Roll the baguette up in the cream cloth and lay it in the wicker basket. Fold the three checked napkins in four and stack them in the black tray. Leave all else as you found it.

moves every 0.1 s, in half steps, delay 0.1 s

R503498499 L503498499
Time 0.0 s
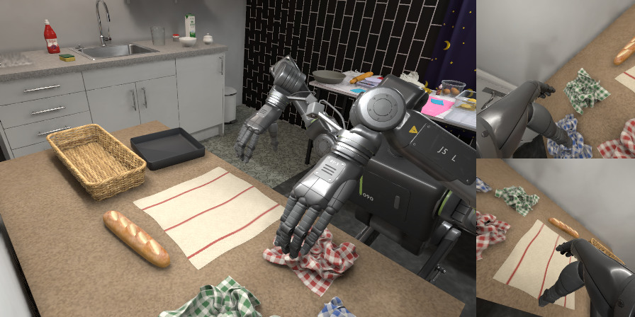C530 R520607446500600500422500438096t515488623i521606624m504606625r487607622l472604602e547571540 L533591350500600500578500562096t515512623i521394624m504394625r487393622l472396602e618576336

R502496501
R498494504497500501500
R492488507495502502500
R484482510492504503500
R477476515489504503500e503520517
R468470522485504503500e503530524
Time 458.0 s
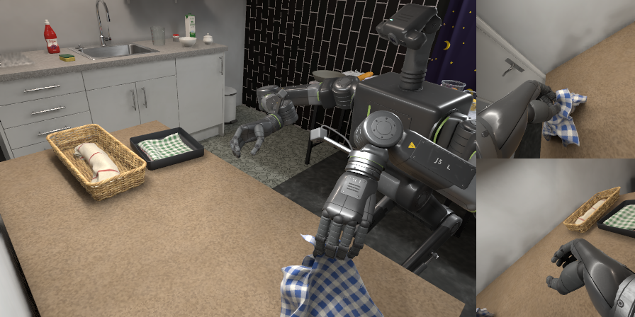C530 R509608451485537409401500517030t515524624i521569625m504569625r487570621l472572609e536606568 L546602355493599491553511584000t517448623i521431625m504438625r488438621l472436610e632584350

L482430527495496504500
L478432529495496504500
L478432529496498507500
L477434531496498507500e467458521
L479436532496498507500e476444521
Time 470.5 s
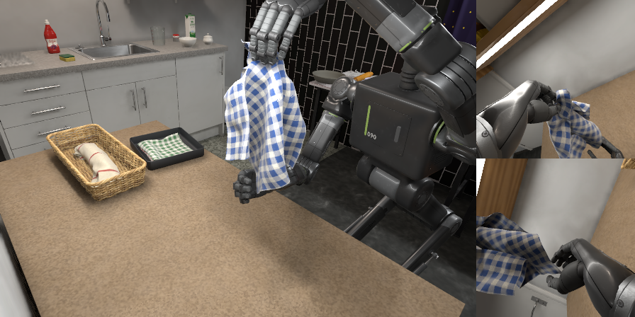C530 R515600395506460409400500493028t515525624i521568625m504568625r487569621l472571609e569654502 L514529396474595486562528573000t517448623i521431625m504438625r488438621l472436610e602534393

Rt500504500i500495500m500495500l500495500
Rt500504500i500495500m500495500r500495500l500494500
Rt500504500i500495500m500495500r500495500l500494500
Ri500495500m500495500r500495500l500494500
Rt500504500i500494500m500495500r500495500l500494500
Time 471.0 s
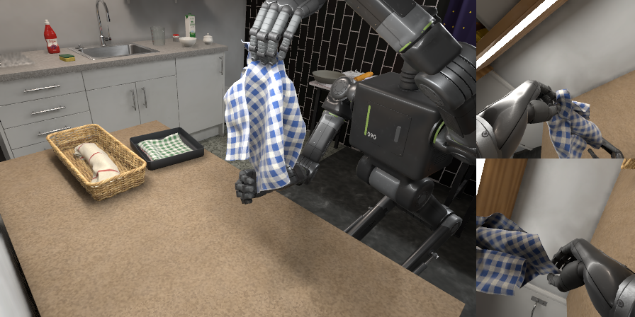C530 R515600395506460409400500493015t515531624i521561626m504561626r487562622l472562609e569654502 L514529396474595486562528573000t517448623i521431625m504438625r488438621l472436610e602534393

Rt500504500i500494500m500495500r500495500l500494500
Rt500504500i500494500m500494500r500495500l500494500
Rt500504500i500494499m500494499r500495500l500494500
Rt500504500i500494499m500494500r500495500l500494500
Rt500504500i500495499m500495500r500495500
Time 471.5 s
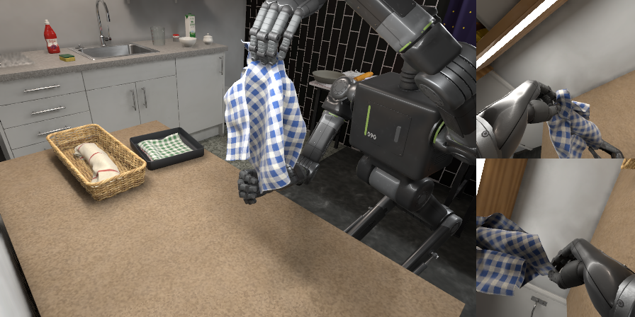C530 R515600395506460409400500493000t515537624i521552626m504552625r487554622l472553610e569654502 L514529396474595486562528573000t517448623i521431625m504438625r488438621l472436610e602534393

Rt500505500m500496500r500495500
Rt500507500r500496500
hold
Rt500509497i499494498m500497499
Rt501515495i499491497m501496498
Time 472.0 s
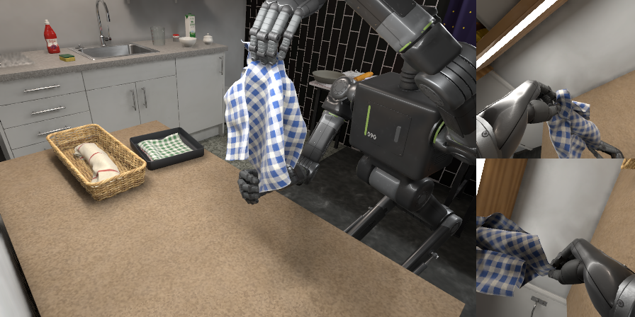C530 R515600395506460409400500493000t515538626i522551626m504548626r487547622l472549610e569654502 L514529396474595486562528573000t517448623i521431625m504438625r488438621l472436610e602534393

Rt502519493i498488496m501495497
hold
hold
hold
hold
hold
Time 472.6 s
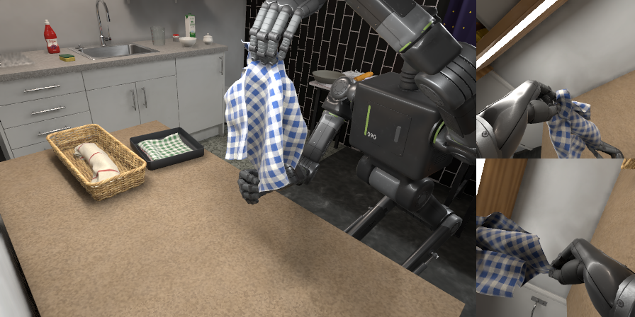C530 R515600395506460409400500493000t515539625i521549625m504547626r487547622l472549610e569654502 L514529396474595486562528573000t517448623i521431625m504438625r488438621l472436610e602534393

hold
hold
hold
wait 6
R503494504504500502500 L507496495
R501490507508502502500 L511494488500502500500
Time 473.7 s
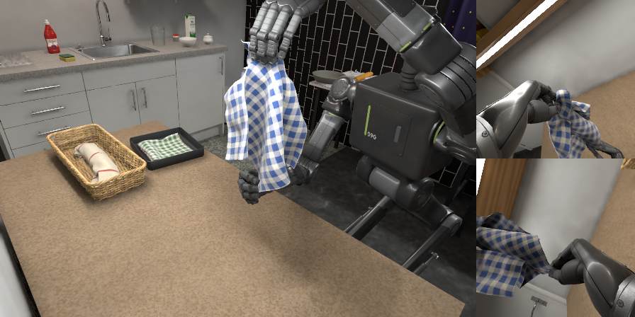C530 R515600395506460409400500493000t515539625i521549625m504547626r487547622l472549610e569654502 L514529396474595486562528573000t517448623i521431625m504438625r488438621l472436610e602534393

R499486511514502503500 L517492480
R500484513518504505500 L520494474
R498480517524504506500 L525492468500502500500
R500476518526504507500e422454543 L527494465500504500500e525500468
R500472518528504507500e421446540 L528492463500504500500
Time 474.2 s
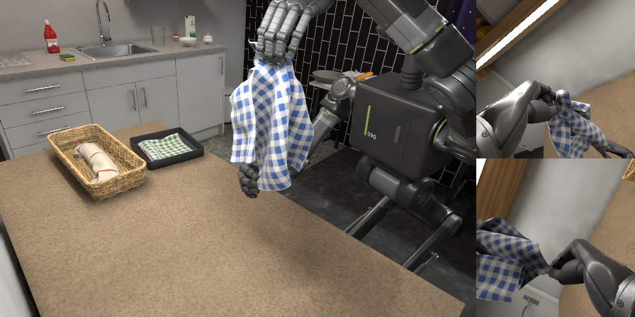C530 R514597397505472404400498496000t515539625i521550625m504547626r487547622l472549610e558650509 L518528390474595486563528573000t517448623i521431625m504438625r488438621l472436610e605535388

R500472518528506507500e433446531 L528494463500504500500
R500470518529506506500e440444525 L527496465
R499470515527504505500e445442519 L527500465501504498500
R500468513527504505500e450440515 L526500466
R500468513528504507500 L526500466500504500500
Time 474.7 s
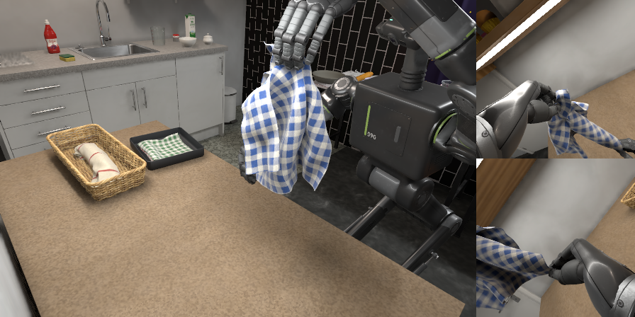C530 R514592401501495400400493499000t514539625i521550625m504547626r487547622l472549610e541637516 L524528381473596487565527571000t517448622i521431625m504438625r488438621l472436610e611536380

R503466513528504507500 L525500468
R503466513528504507500 L526502466500504500500
R503462511528506507500 L524504467
R501464512529506506500 L523504469500502500500
R503462511529504506500 L524506472500502500500
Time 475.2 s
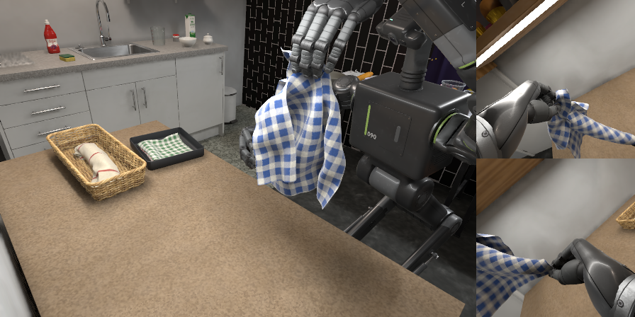C530 R514585404497518402401488501000t514539625i521550625m504547625r487547622l472549610e532622517 L530529373473596488567527569000t517448622i521431625m504438625r488438621l472436610e617539373

R504460509527504505500e473432486 L524506472500504500500
R505458507526504507500 L524506472500504500500
R504458505528506507500 L523508473
R504460505528506507500 L523508473500502500500
R504458505529506506500 L522510475500504500500
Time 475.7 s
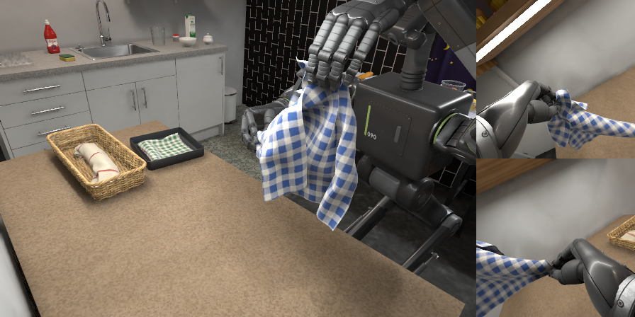C530 R514577406492540409402482501000t514539625i521550625m504547625r487547622l472549610e526607513 L535531365473596489569527567000t517448622i521431625m504438625r488438621l472436610e622542367

R505458503527504505500 L521510477
R508456502527504505500 L520512479500504500500
R508458502526504507500 L520510479
R509456500528506507500e502428470 L519512481500504500500
R508456497528506507500e507426470 L518512482e521510486
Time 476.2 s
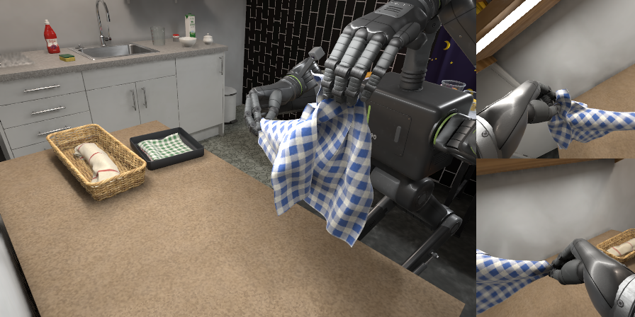C530 R515568406486559421403477501000t514539625i521550625m504547625r487547622l472549610e525591506 L540534359472596490571527565000t517448622i521431625m504438625r488438621l472436610e627546362

R509454496528504507500e510428467 L518512482
R509454496527504505500e514422473 L517510484500502500500
R509456496527506505500e518412478 L515514483500504500500
R510454494526506507500e523408481 L514514487500504500500
R512456495528504507500e528408485 L515514488500504500500
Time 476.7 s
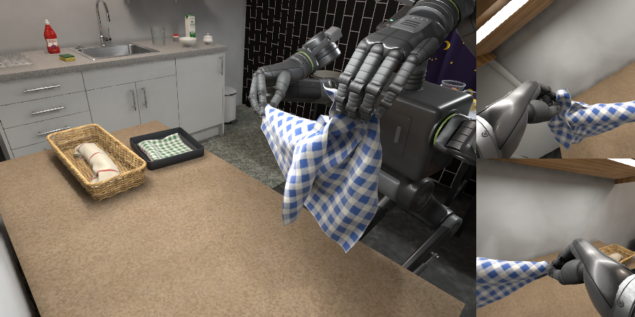C530 R517558405479575437404472499000t514539625i521550625m504547625r487547622l472549610e527572499 L543538354472596491572527564000t517448622i521431625m504438625r488438621l472436610e632550358

R511456492528504507500e535412480 L514512489e509510491
R511456492528506507500e541416476 L514512489500504500500e514512489
R513456489527506505500e546430467 L514512491
R513454489526506507500 L514512491500504500500
R514458487526504507500 L513514493
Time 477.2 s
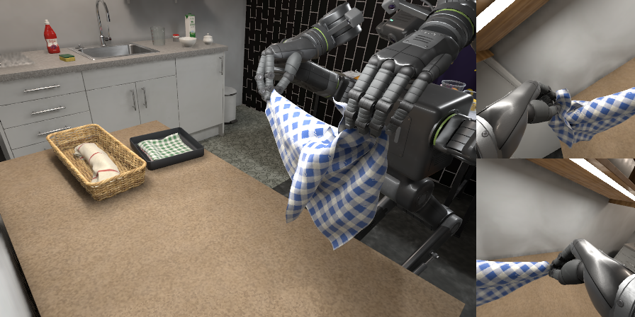C530 R519549403472586457406467496000t514540625i521550625m504547625r487547622l472549610e536551494 L547541350472596492574527562000t517448622i521431625m504438625r488438621l472436610e637553355

R514458487526504507500e558448458 L510514494498504499500
R514460487526504507500e564444463 L509512496
R515462488524504506500e567448465 L508510497500502500500
R513468489520504506500e560462466 L507506499500502500500
R511474492515504506500e552474468 L506506501500502500500
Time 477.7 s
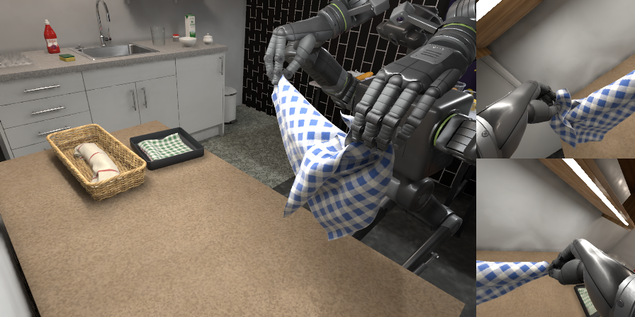C530 R522540400467592479407464491000t514540625i521550625m504547625r487547622l472549610e551538484 L549545348472596492576527560000t517448622i521430625m504438625r488438621l472436610e640556353

R507480495512502504500e541482476 L504504502
R505486498508502502500e532488485 L504504502
hold
hold
hold
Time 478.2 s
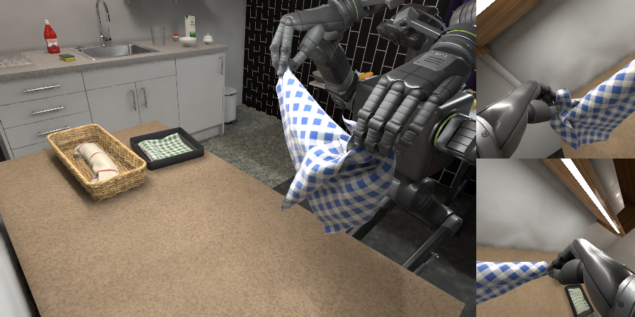C530 R523536398464593488408463490000t514540625i521550625m504547625r487547622l472549610e560533479 L550547347472596492576527559000t517448622i521430625m504438625r488438621l472436610e642557352

hold
hold
L501496503
L500496504
R500498504
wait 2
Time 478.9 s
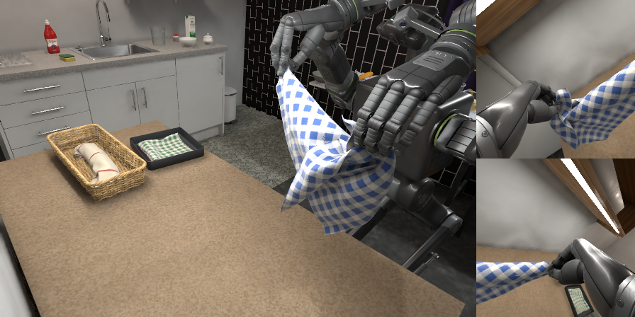C530 R523536398464593488408463490000t514540625i521550625m504547625r487547622l472549610e560533479 L550547348472596492576527559000t517448622i521430625m504438625r488438621l472436610e641557352

hold
Lt500493497
Lt499502500i500502500m501501499r500498500l500498500
Lt498518502i499500500m500495500r500494500l500494500
Lt498526502i500498500m500491500r500491500l500491500
Lt499524501
Lt500515500m500495500
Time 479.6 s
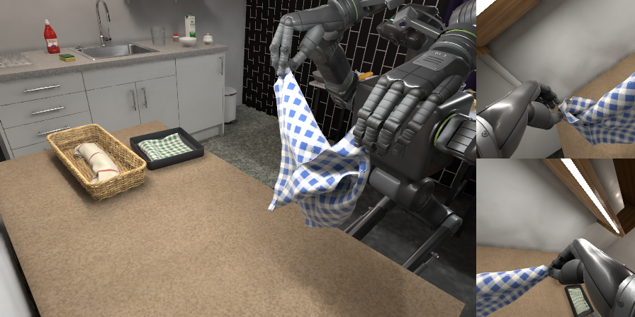C530 R523536398464593488408463490000t514540625i521550625m504547625r487547622l472549610e560533479 L550547348472596492576527559022t515467625i521430625m504432625r488430622l472428610e641557352

Lt500507500
hold
hold
hold
hold
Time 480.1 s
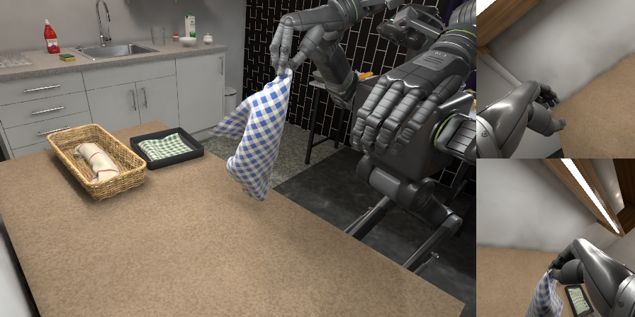C530 R523536398464593488408463490000t514540625i521550625m504547625r487547622l472549610e560533479 L550547348472596492576527559034t515478625i521429625m504428625r487428622l472426610e641557352

hold
hold
hold
hold
L504496502
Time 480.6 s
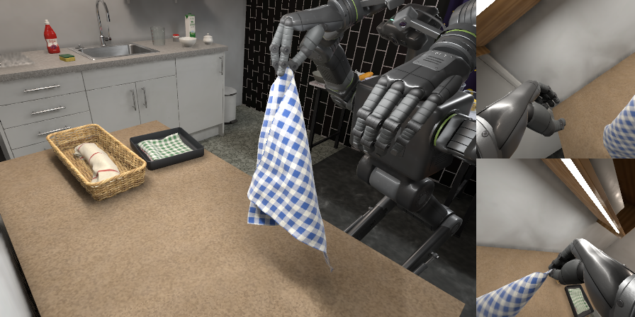C530 R523536398464593488408463490000t514540625i521550625m504547625r487547622l472549610e560533479 L550547348472596492576527559034t515478625i521429625m504428625r487428622l472426610e641557352

L504494500
L509492496
L510492494
L514490491
L514490491
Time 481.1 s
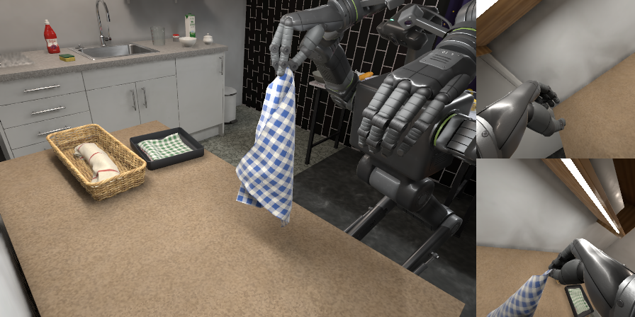C530 R523536398464593488408463490000t514540625i521550625m504547625r487547622l472549610e560533479 L551546346472596492576527559034t515478625i521429625m504428625r487428622l472426610e642557352

L511490492
L507492495
L504494500
hold
hold
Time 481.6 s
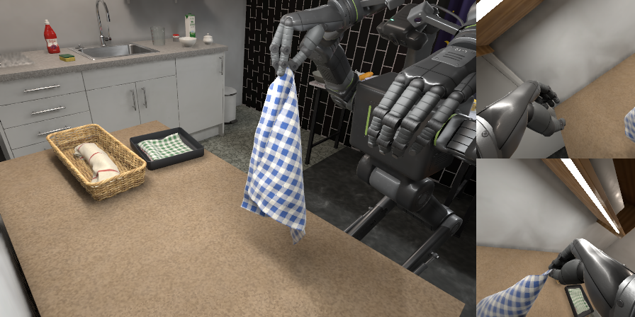C530 R523536398464593488408463490000t514540625i521550625m504547625r487547622l472549610e560533479 L553545344472596492576527559034t515478625i521429625m504428625r487428622l472426610e643557352

hold
hold
hold
hold
hold
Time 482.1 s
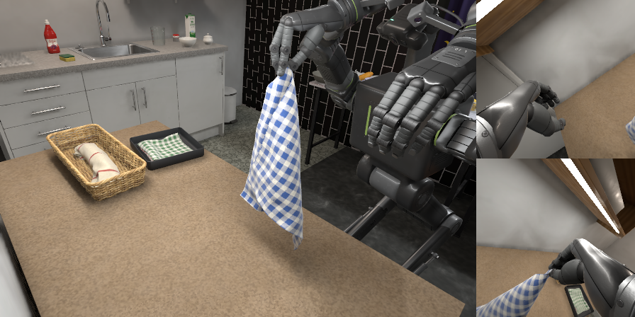C530 R523536398464593488408463490000t514540625i521550625m504547625r487547622l472549610e560533479 L553545344472596492576527559034t515478625i521429625m504428625r487428622l472426610e643557352

hold
hold
hold
hold
hold
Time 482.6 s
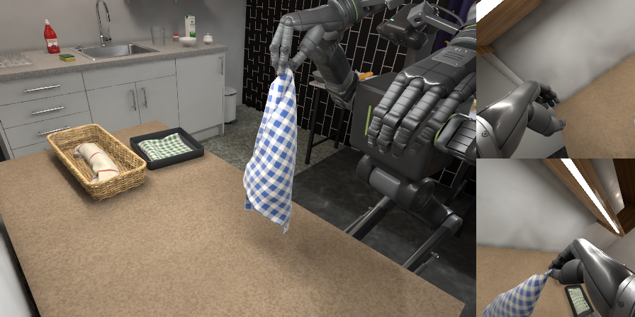C530 R523536398464593488408463490000t514540625i521550625m504547625r487547622l472549610e560533479 L553545344472596492576527559034t515478625i521429625m504428625r487428622l472426610e643557352

hold
hold
hold
hold
hold
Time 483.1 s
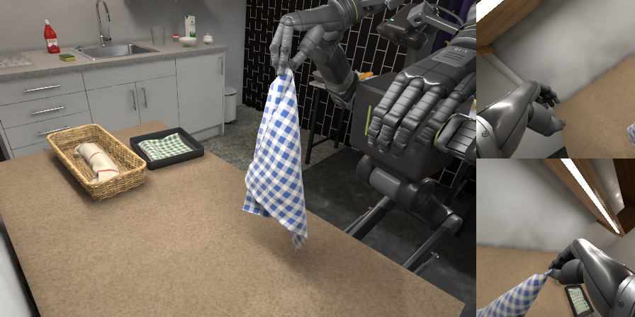C530 R523536398464593488408463490000t514540625i521550625m504547625r487547622l472549610e560533479 L553545344472596492576527559034t515478625i521429625m504428625r487428622l472426610e643557352

hold
hold
hold
hold
hold
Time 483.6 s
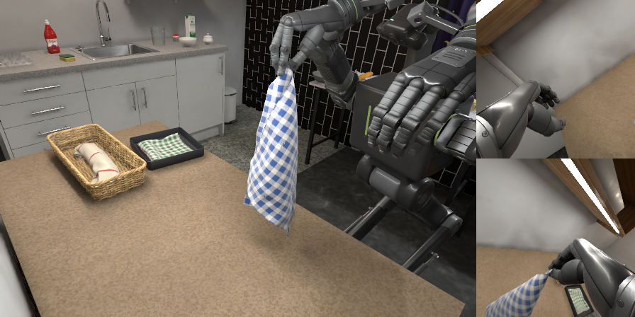C530 R523536398464593488408463490000t514540625i521550625m504547625r487547622l472549610e560533479 L553545344472596492576527559034t515478625i521429625m504428625r487428622l472426610e643557352

hold
hold
hold
hold
hold
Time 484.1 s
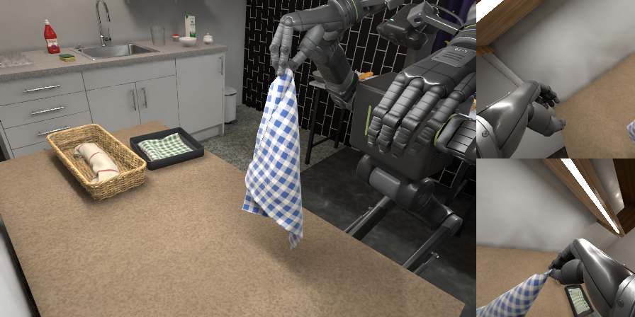C530 R523536398464593488408463490000t514540625i521550625m504547625r487547622l472549610e560533479 L553545344472596492576527559034t515478625i521429625m504428625r487428622l472426610e643557352

hold
hold
hold
hold
hold
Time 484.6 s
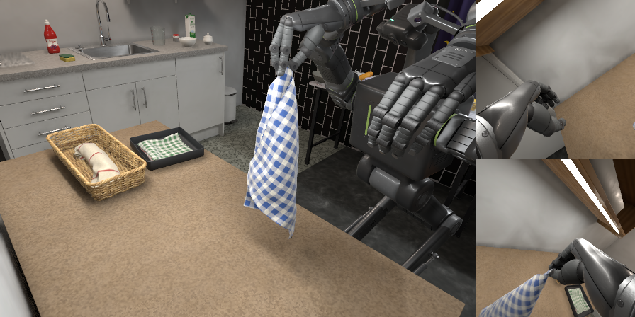C530 R523536398464593488408463490000t514540625i521550625m504547625r487547622l472549610e560533479 L553545344472596492576527559034t515478625i521429625m504428625r487428622l472426610e643557352

hold
hold
hold
hold
hold
